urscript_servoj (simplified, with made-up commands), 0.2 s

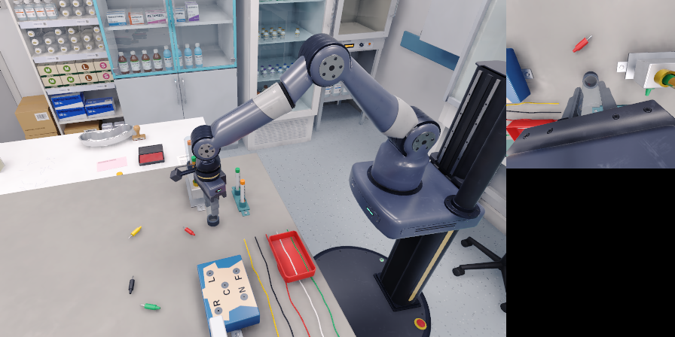R joints 0 58 61 0 61 -21, 634 4 70, 0 0 -100, 36 -93 0, 32. Torso joints 573. Base. Camera 648 677 730, -16 -77 -61, -98 19 1
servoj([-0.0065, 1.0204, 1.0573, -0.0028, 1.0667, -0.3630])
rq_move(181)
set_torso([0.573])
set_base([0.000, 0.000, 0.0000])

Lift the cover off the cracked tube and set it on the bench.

servoj([-0.0054, 1.0347, 1.0527, -0.0024, 1.0590, -0.3644])
rq_move(255)
set_base([0.000, 0.000, -0.0001])
